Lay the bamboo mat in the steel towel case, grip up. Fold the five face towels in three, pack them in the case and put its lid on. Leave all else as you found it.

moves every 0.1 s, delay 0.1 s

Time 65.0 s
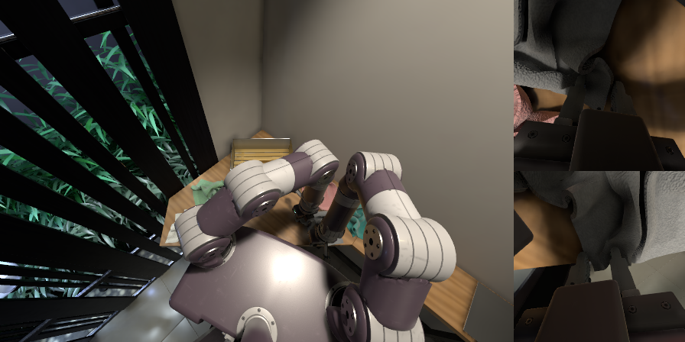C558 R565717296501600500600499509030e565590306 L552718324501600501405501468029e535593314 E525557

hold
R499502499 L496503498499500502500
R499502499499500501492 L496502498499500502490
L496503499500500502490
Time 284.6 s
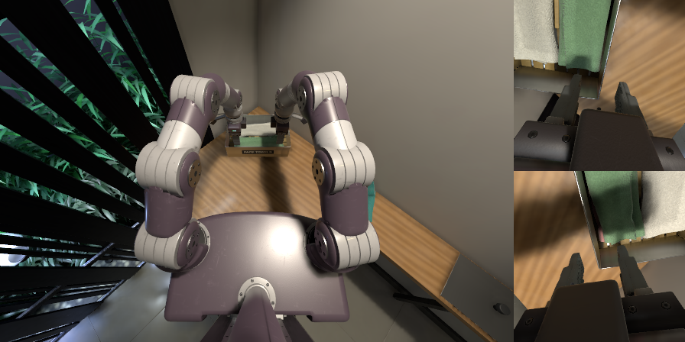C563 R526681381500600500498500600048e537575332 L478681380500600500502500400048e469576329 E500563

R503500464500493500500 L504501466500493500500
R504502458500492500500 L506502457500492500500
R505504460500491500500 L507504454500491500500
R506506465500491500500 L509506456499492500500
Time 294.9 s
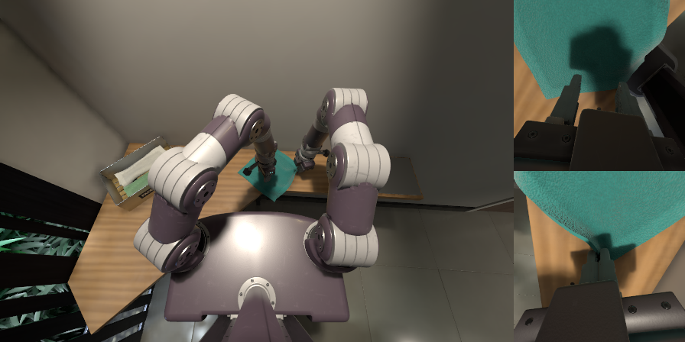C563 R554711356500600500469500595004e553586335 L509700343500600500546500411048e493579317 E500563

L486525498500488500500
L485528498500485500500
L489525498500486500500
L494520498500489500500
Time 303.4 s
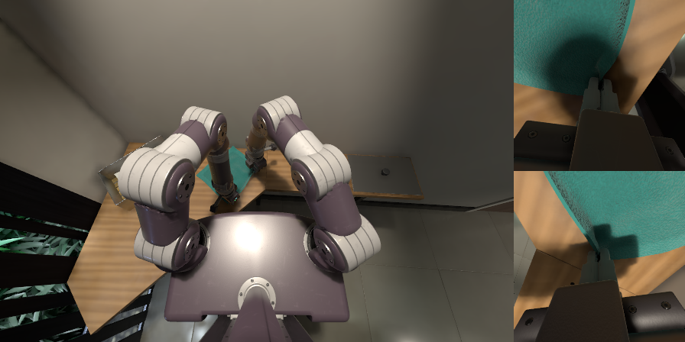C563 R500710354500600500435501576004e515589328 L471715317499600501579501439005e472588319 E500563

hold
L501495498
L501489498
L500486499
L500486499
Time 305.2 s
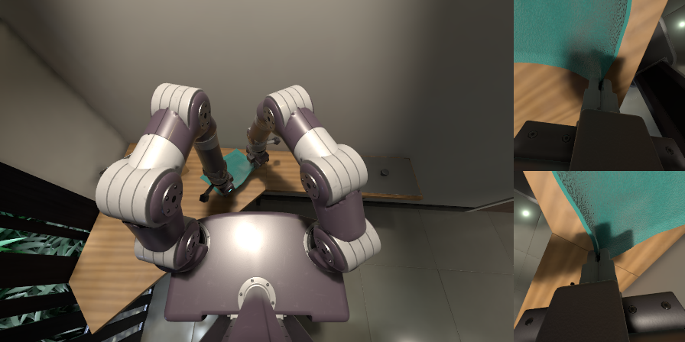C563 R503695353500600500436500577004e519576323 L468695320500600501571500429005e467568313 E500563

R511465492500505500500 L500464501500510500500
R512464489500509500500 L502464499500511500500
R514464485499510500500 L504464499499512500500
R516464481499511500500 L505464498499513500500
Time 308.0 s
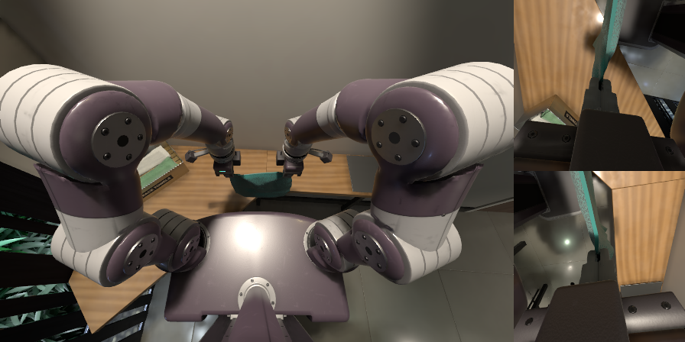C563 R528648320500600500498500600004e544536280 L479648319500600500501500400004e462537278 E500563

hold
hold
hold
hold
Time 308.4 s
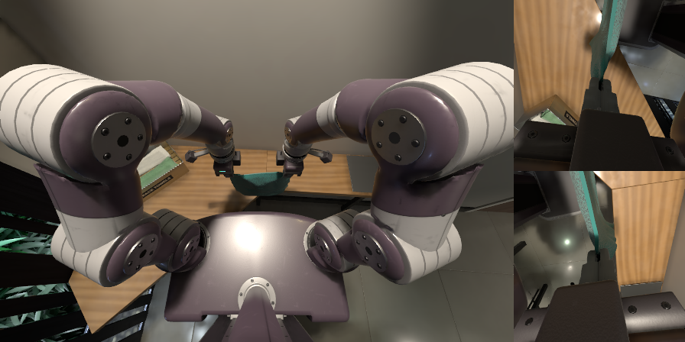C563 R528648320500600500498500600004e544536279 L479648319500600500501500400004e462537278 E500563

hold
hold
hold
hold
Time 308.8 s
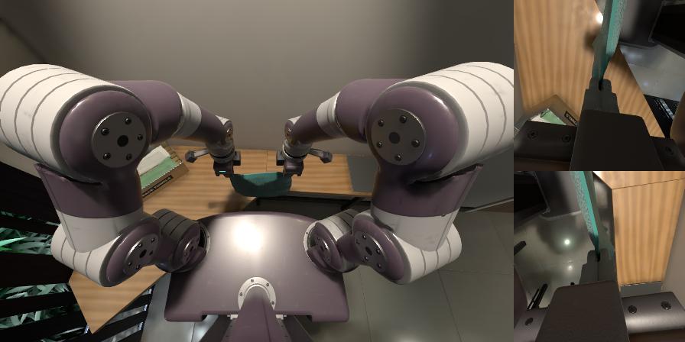C563 R528648320500600500498500600004e544536279 L479648319500600500501500400004e462537278 E500563

hold
hold
hold
hold
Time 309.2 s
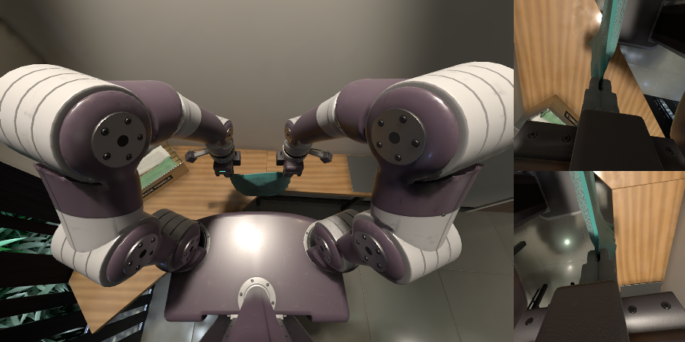C563 R528648320500600500498500600004e544536280 L479648319500600500501500400004e462537278 E500563

hold
hold
hold
B500501503
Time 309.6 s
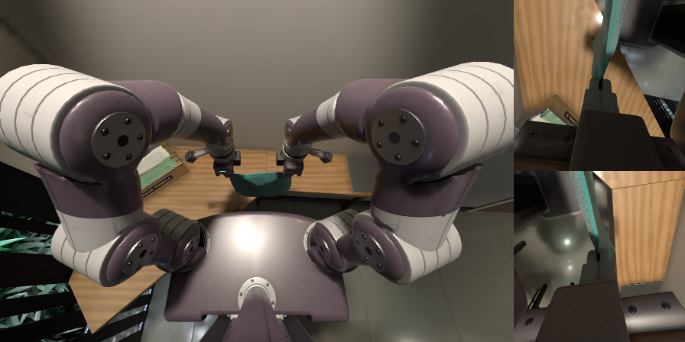C563 R528648320500600500498500600004e544536280 L479648319500600500501500400004e462537278 E500563

B499504512
B499508524
B498512537
B497516548
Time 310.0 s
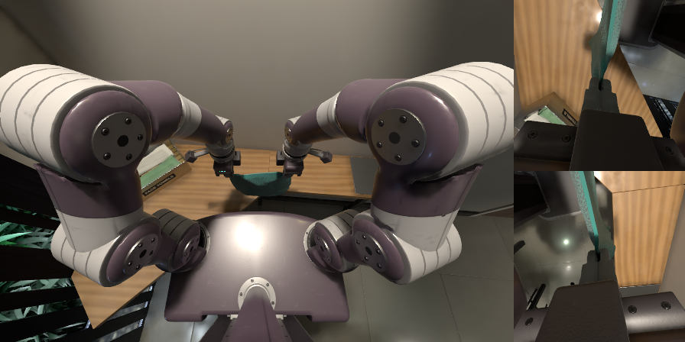C563 R527648320500600500498500600004e543536279 L478648319500600500501500400004e461537278 E500563

B496520558
B495522565
B495524572
B494526577
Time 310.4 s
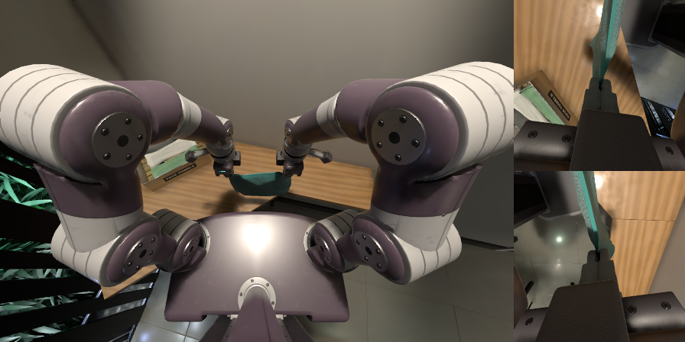C563 R528648320500600500499500600004e544536279 L479648319500600500501500400004e462537277 E500563

B494527580
B494527580
B495526579
B495525576
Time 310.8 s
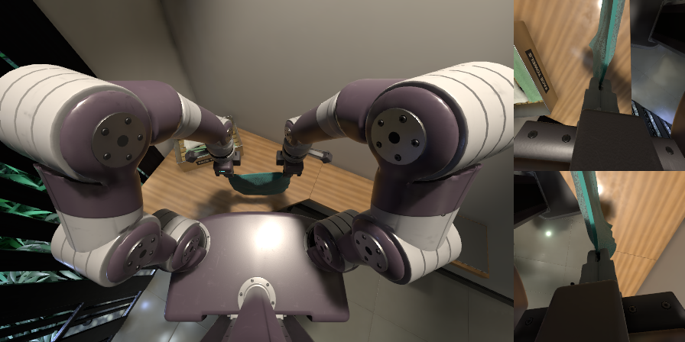C563 R528648320500600500499500600004e544536279 L479648319501600500501500400004e462537278 E500563

L501499499500499501500 B495523570
B495521563
B496518554
L501499499500500500500 B497514544
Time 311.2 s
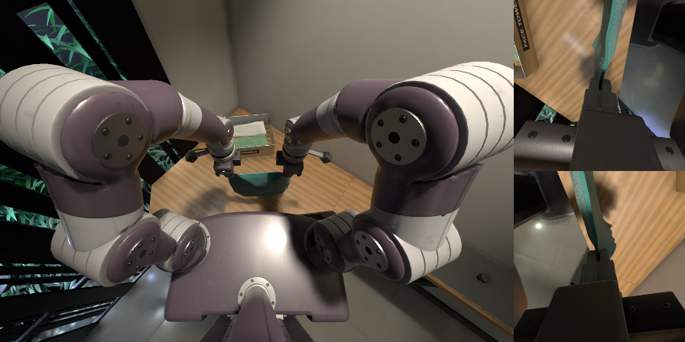C563 R528648320500600500499500600004e545536279 L479648319500600500502500400004e463537278 E500563

B498510532
B499507520
hold
hold
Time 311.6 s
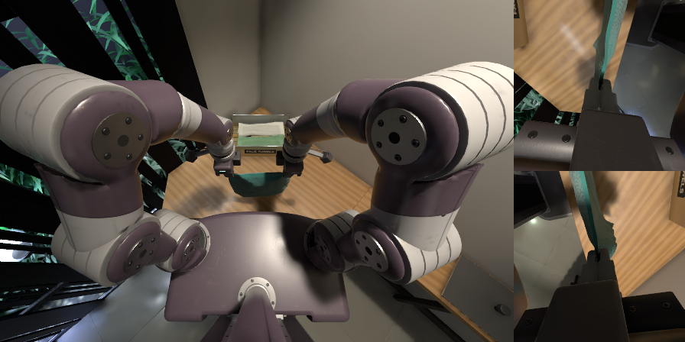C563 R528648320500600500499500600004e545536280 L479648319500600500501500400004e463537278 E500563

hold
hold
hold
hold
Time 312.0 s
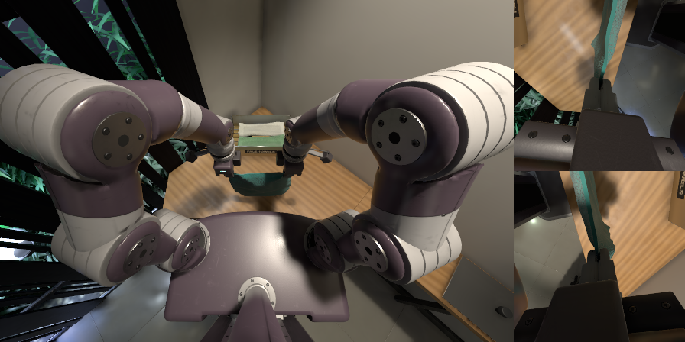C563 R528648320500600500499500600004e544536279 L479648319500600500501500400004e462537278 E500563

hold
hold
hold
hold
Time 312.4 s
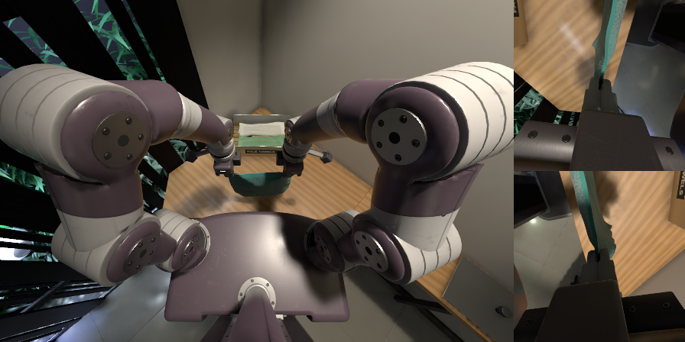C563 R528648320500600500499500600004e544536279 L479648319500600500501500400004e463537278 E500563

hold
hold
hold
hold
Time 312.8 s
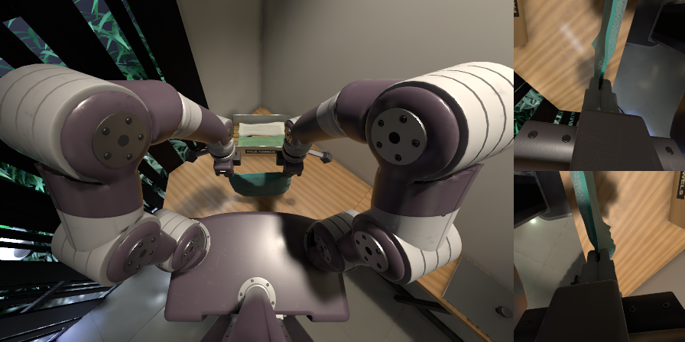C563 R528648320500600500499500600004e544536280 L479648319500600500501500400004e462537278 E500563

hold
hold
hold
hold
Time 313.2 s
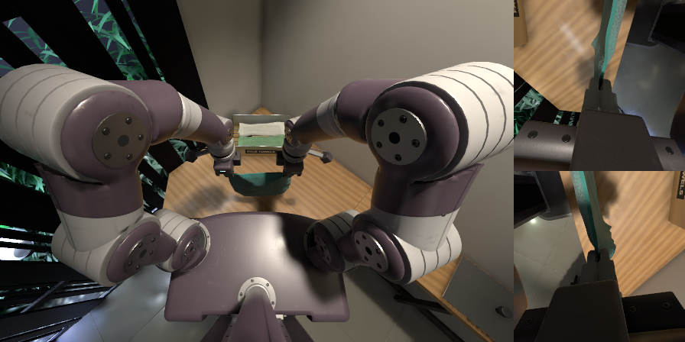C563 R528648320500600500499500600004e544536280 L479648319500600500501500400004e462537278 E500563

hold
hold
hold
hold
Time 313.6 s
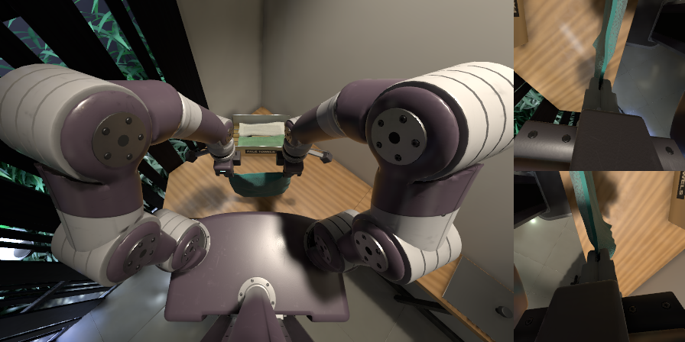C563 R528648320500600500499500600004e544536280 L479648319500600500501500400004e462537278 E500563

hold
hold
hold
hold
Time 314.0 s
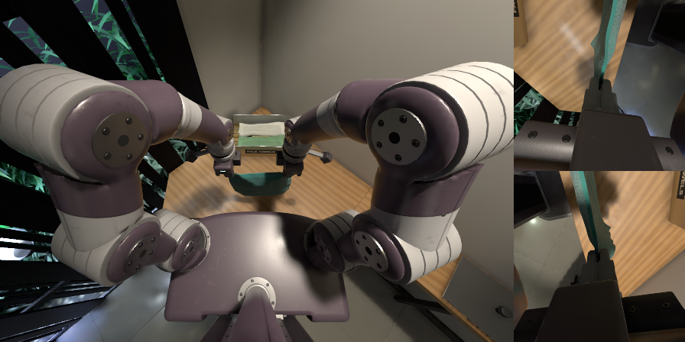C563 R528648320500600500499500600004e544536280 L479648319500600500501500400004e462537278 E500563

R501503495 L501502495
R502507490 L502506490
R503512487e498501504 L503510487e504500503
R503516486500500500500e496502508 L504512488e506501506
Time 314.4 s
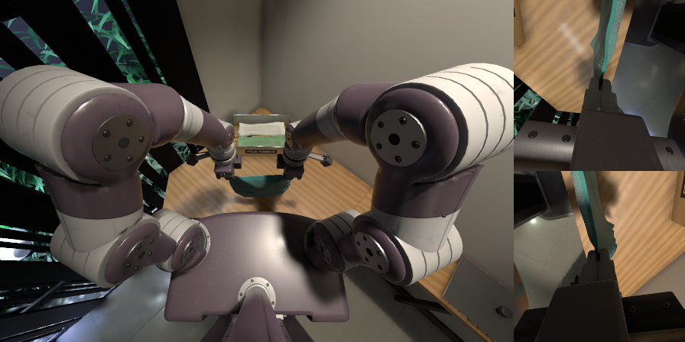C563 R529650317500600500499500600004e544536279 L479650317500600500501500400004e463537278 E500563

R502518491e495504512 L503515492500501499500e507504510
R501518497e494508515 L501517497e507507513
R501518504e493509520 L500517504e508509517
R501518510 L501518510e509511521
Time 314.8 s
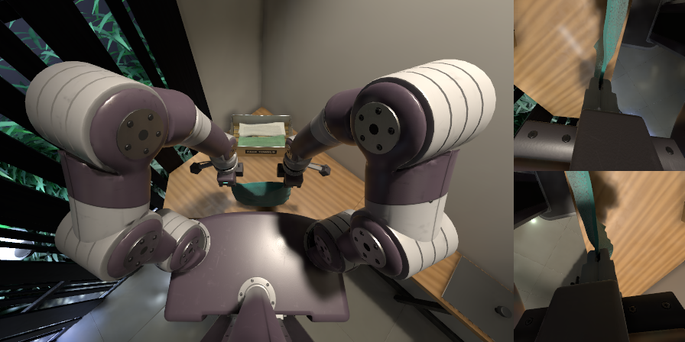C563 R529658315500600500499500600004e542538284 L480657314500600500500500400004e465539282 E500563

R500518514 L501518514e509512525
R500518516 L500518516
R501519517 L500518516
R500519517 L500519517
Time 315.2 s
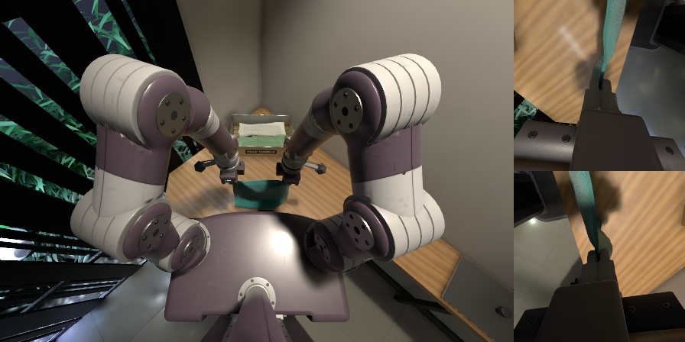C563 R529666321500600500499500600004e539543294 L480664320501600500500500400004e469543292 E500563

R500518518 L500518518
R500518519 L500518519
R501518520 L500518520
R501518521 L501518521
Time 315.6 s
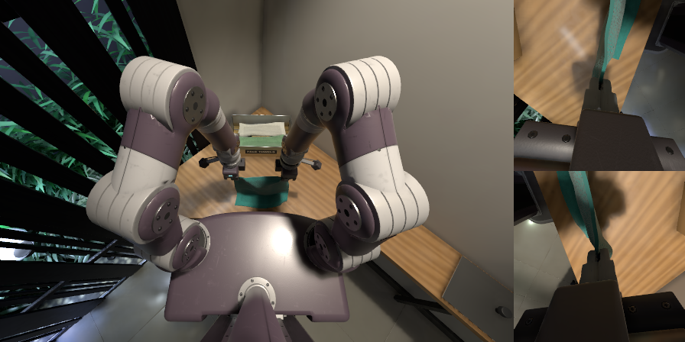C563 R529674328500600499499501600004e537550304 L480673328501600500500500400004e471550302 E500563

R501518521 L501518522
R500518521 L500518522
R500518522 L500518521
R500518522 L500518521
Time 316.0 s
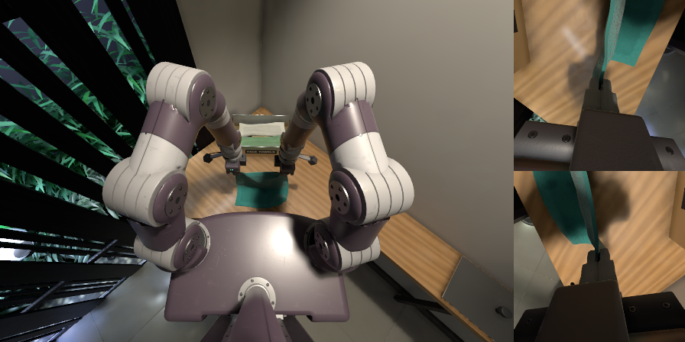C563 R529682337500600499499501600004e536558313 L480681337501600500500500400004e472558311 E500563

R500517521 L500518521
R500517520 L500518520
R501518520 L501517520
R501518520 L501517520
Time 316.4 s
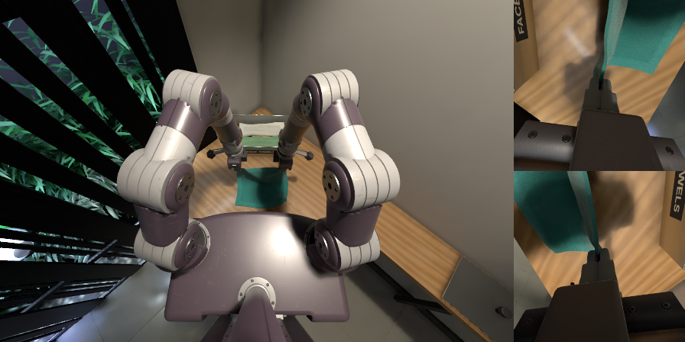C563 R529690347500600499499501600004e536567321 L480689346501600500500499400004e472566319 E500563

R501517520 L500517521
R500517520 L500517521
R500517520 L500517520
R500517521 L500517520
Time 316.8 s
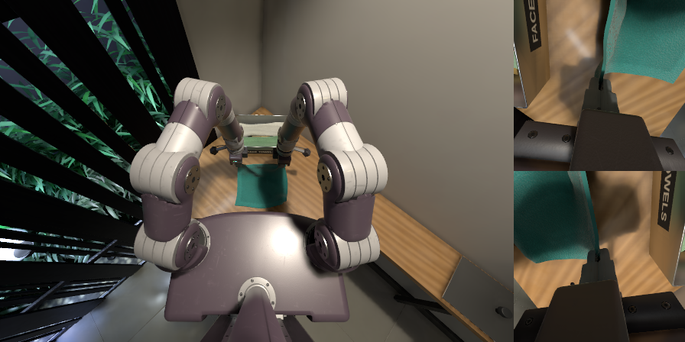C563 R529698355500600499499501600004e536575327 L480697355501600499500499400004e473575325 E500563

R501517521 L500517520
R501516520 L500517520
R500513516 L501513517
R500509511 L500509511
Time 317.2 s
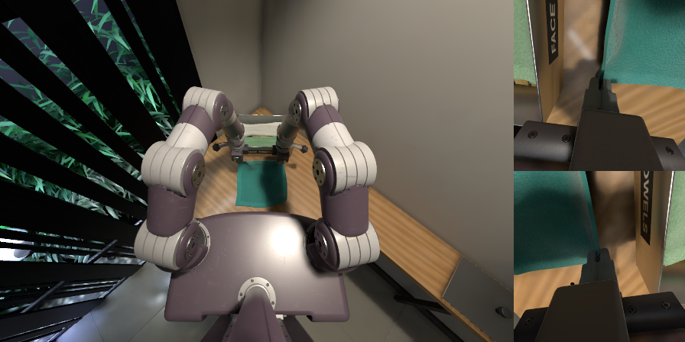C563 R529705364500600499499501600004e536585332 L480704364501600499500499400004e472584330 E500563

R500504505 L500504505
hold
hold
R500499499500500500500 L500499499
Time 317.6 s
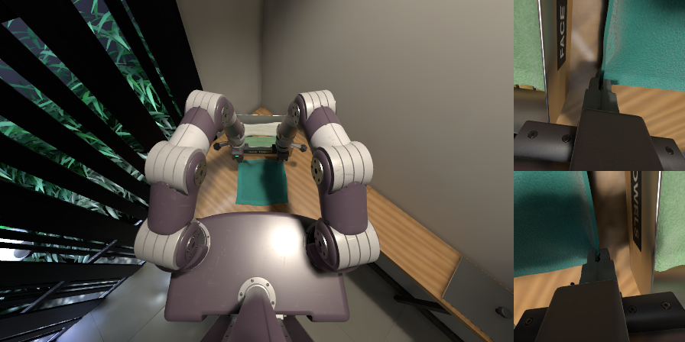C563 R529707366500600500499500600004e536588334 L480706366501600500500500400004e472588332 E500563

hold
hold
hold
R499497495 L500497494500499501500
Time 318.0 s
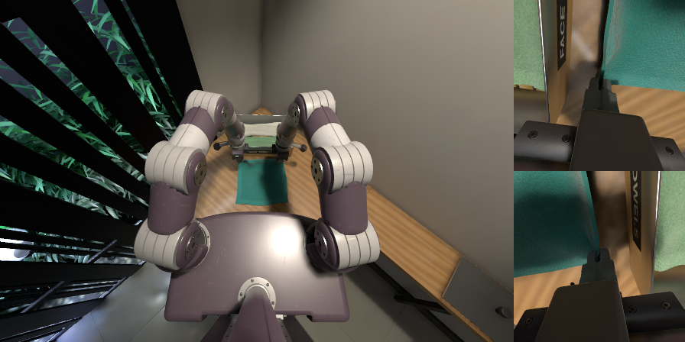C563 R529707367500600500499500600004e536588334 L480706366501600500500500400004e472588332 E500563

R499495490 L500495489
R499493485500499500500 L499494483500499500500
R499493481500498500500 L499494479
R500495479 L499496477500498500500
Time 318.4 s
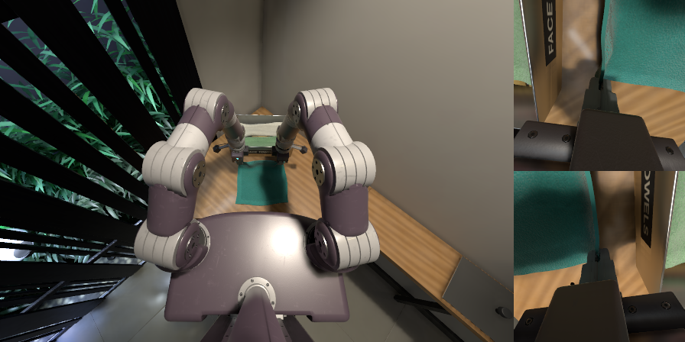C563 R529706362500600500499500600004e536586332 L480704361500600500501500400004e473585330 E500563

R500497479500498500500 L500498477
R501501478 L501501476
R501503478 L502503476
R501505479 L502506477
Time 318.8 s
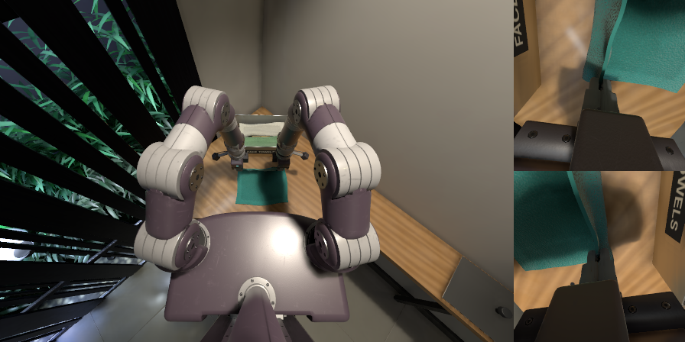C563 R530705354500600500497500600004e535582330 L481704352500600500503500400004e474582327 E500563

R501506480 L501507479
R501508482 L500508481
R500508485 L500509483
R500509487 L500511485
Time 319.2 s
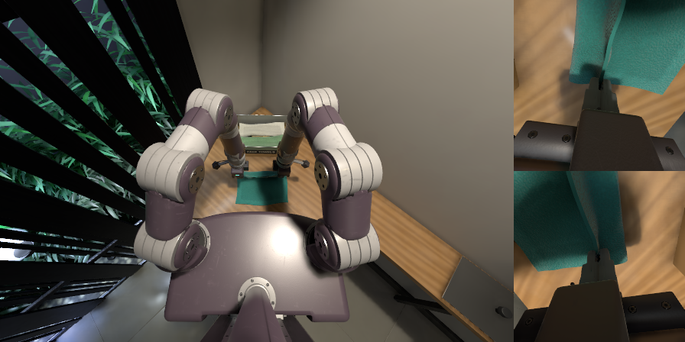C563 R530708346500600500497500600004e534583329 L481708344500600500503500400004e476582326 E500563

R500510488 L500512487
R500509491 L500510491
R500506494 L500507494
R500503497
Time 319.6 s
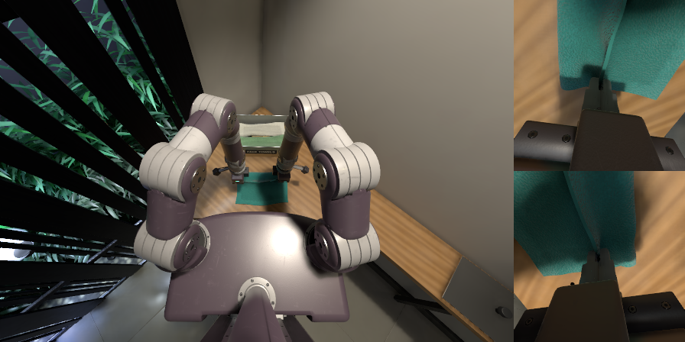C563 R530712342500600500497500600004e534586329 L481712340500600500503500400004e477586326 E500563

hold
hold
hold
R500499498500500500510 L500500498500500500510
R500498497500500500522 L500499497500500500522
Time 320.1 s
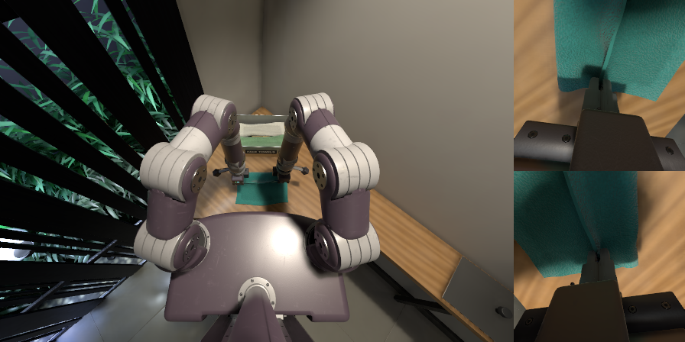C563 R530713342500600500497500600004e533587329 L481713339500600500503500400004e477587326 E500563

R500498497 L500499496
R499499497 L500498497
L500499498
R500499498
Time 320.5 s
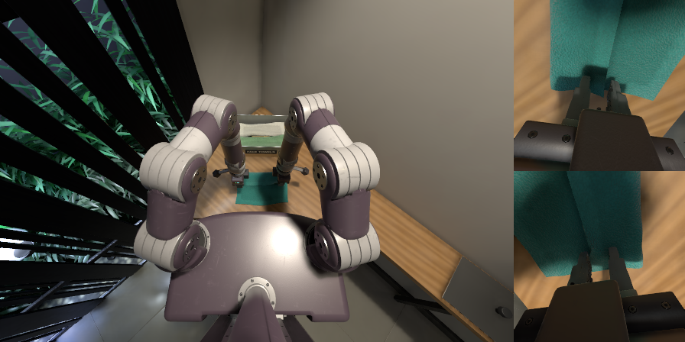C563 R530713341500600500497500600026e533586329 L481713338500600500503500400026e477586326 E500563

hold
hold
R500494499 L500494499
R500489498500500500505 L500489499500500500505
R500484496 L500484498
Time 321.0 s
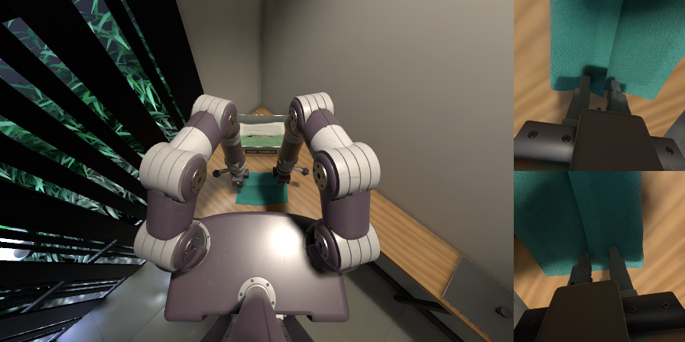C563 R530712341500600500497500600026e533586329 L481712338500600500503500400026e477586326 E500563

R500482493500500500506 L500482496500500500506
R501484489 L500484492
R502488484500500500507 L500488487500500500508
R504492478 L500491479
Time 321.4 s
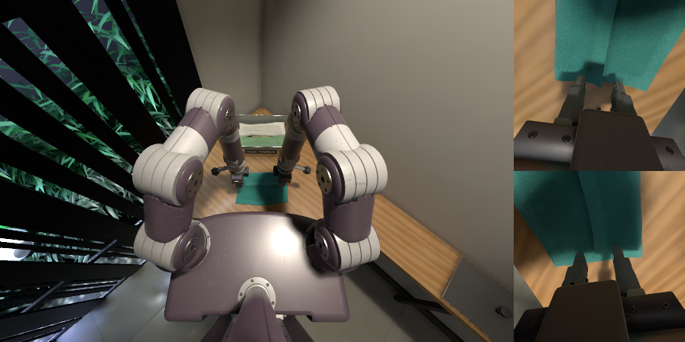C563 R530705339500600500497500600037e534579326 L481706337500600500503500400037e477579323 E500563

R506494474500500500503 L501494474
R505499474 L501499473
R503503476 L501503475500500500504
R501509477 L500509477
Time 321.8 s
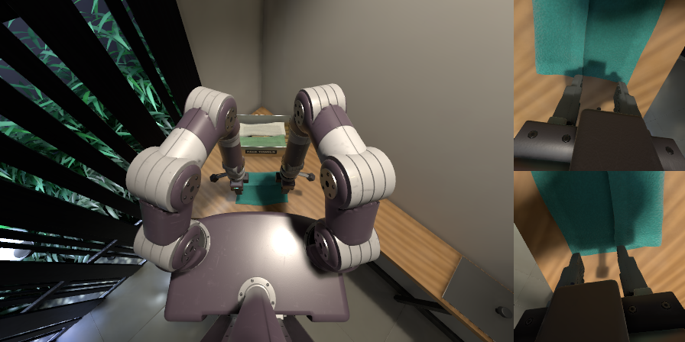C563 R533703329500600500497500600047e534576323 L482703328500600500503500400045e479576320 E500563

R500513479500500500503 L500513479
R499514483 L500514483
R499512487 L500512487
R499506493 L500506493
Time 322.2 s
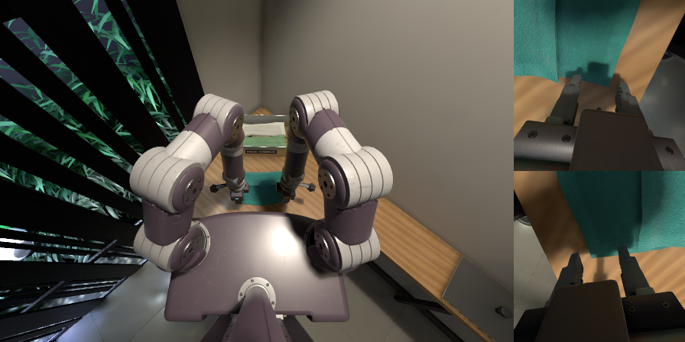C563 R533708321500600500497500600050e532581323 L482708319500600500503500400049e482581319 E500563

hold
hold
Re496502510
Re496502510
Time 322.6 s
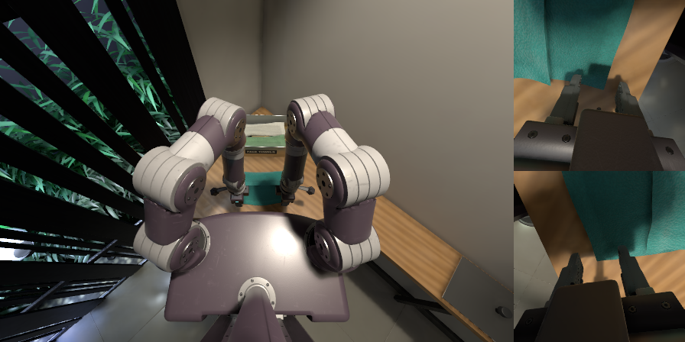C563 R533710319500600500497500600050e531583324 L482710318500600500503500400049e483583319 E500563

R500500499
hold
R500500499 L500500498
R500503498 L500504497
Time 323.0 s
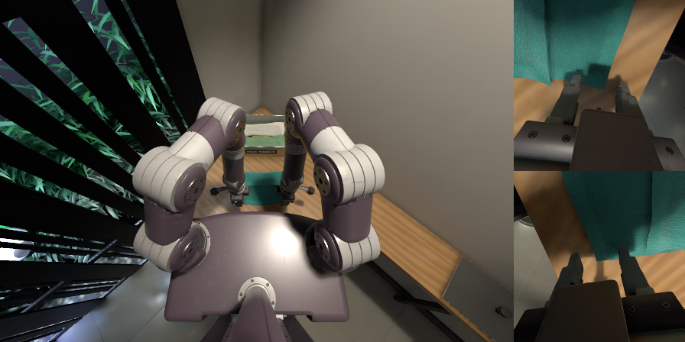C563 R533710319500600500497500600050e531583326 L482710318500600500503500400049e483582319 E500563

R500507497500500500497 L500508497
R500511497 L500511497
R500513496 L500513497
R500512497 L500512498
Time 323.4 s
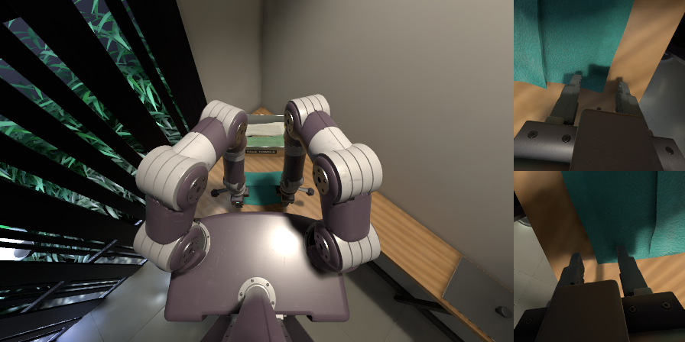C563 R533713319500600500497500600047e530586327 L482713317500600500503500400049e484586320 E500563

R500510498 L499510498
R500507499 L500506499
R500504499 L500504499
hold
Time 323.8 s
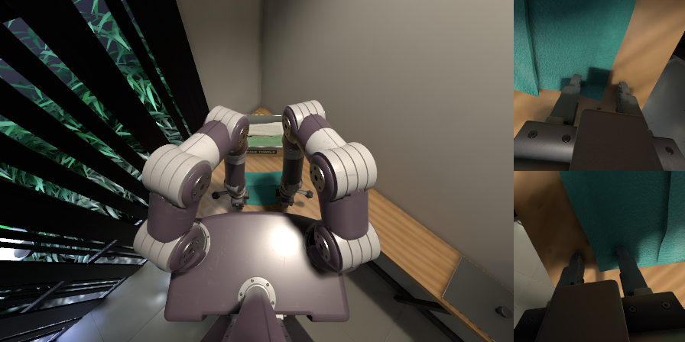C563 R533717318500600500497500600047e530591328 L482717316500600500503500400049e485590321 E500563

hold
R500501499499500500477 L500501499499500500475
R500501499499500500460 L500500499499500500460
R500500499499500500460 L499500499499500500460
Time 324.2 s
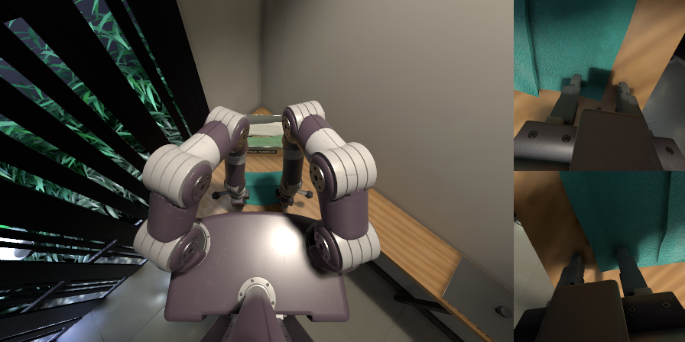C563 R533717318500600501497499600047e530591328 L482717317500600501503501400044e485590321 E500563

R500500497499500500490 L499500498499500500493
R500500497499500500495
hold
hold
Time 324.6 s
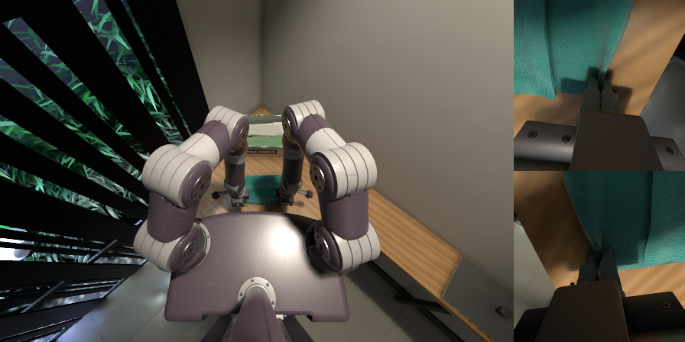C563 R533717318500600500497500600009e530591328 L482717317500600500503500400006e484590321 E500563

L499500498500500500490
hold
hold
hold
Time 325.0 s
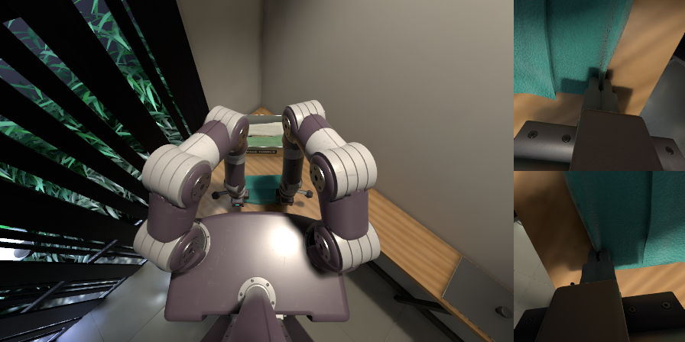C563 R533717318500600500497500600003e530591328 L482717317500600501503501400004e484590321 E500563

R500496500 L500496500
R500491502 L500491502
R500486506 L500485505
R500483509 L500482508
R500483511 L500483511
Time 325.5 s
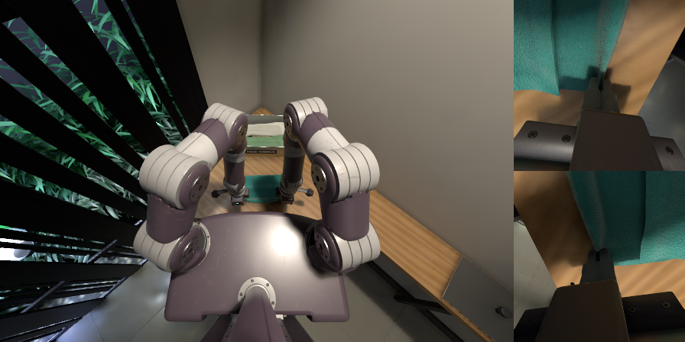C563 R533714319500600500497500600003e531587327 L482714318500600500503500400004e484587320 E500563

R499485513 L499486513
R499487515 L499487516
R500488518 L500488518
R500491519e504494499 L500492519e496494508
